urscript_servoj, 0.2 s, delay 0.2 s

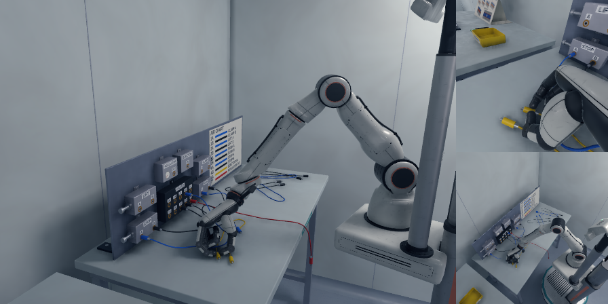R joints -34 34 110 -82 -39 107, 444 482 848, -39 32 -86, 63 78 0, 0, tips 24 51 154, 26 78 156, 10 62 90, -14 58 81, -31 59 73. Torso joints 517. Base. Camera -225 1230 1471, 62 -74 -26, -77 -64 1
servoj([-0.6015, 0.6015, 1.9227, -1.4292, -0.6868, 1.8646])
rq_move(255)
set_thumb([0.024, 0.051, 0.154])
set_index([0.026, 0.078, 0.156])
set_middle([0.010, 0.062, 0.090])
set_ring([-0.014, 0.058, 0.081])
set_little([-0.031, 0.059, 0.073])
set_torso([0.517])
set_base([0.000, 0.000, 0.0000])

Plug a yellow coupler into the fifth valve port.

servoj([-0.6053, 0.5810, 1.9267, -1.4503, -0.6825, 1.8948])
rq_move(254)
set_thumb([0.026, 0.068, 0.147])
set_index([0.029, 0.062, 0.148])
set_middle([0.009, 0.063, 0.089])
set_ring([-0.015, 0.060, 0.080])
set_little([-0.030, 0.058, 0.073])
